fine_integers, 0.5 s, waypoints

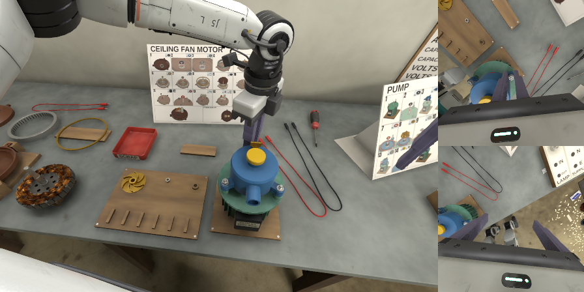R 380 -280 308, 0 0 -100, -50 -86 0, 128. L 503 32 184, 1 0 -100, 93 -37 1, 18. Base. Head 15 48. Camera 146 21 560, 65 17 -74, 26 -97 0
38000,-27995,30758,30327,-8171,5,12800,50281,3175,18384,25947,17599,49,1792,0,0,0,2637,8356

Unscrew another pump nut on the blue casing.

38000,-27984,30770,30328,-8171,6,12800,50665,2802,18409,30126,8921,39,1792,-7,0,-1,2662,8347
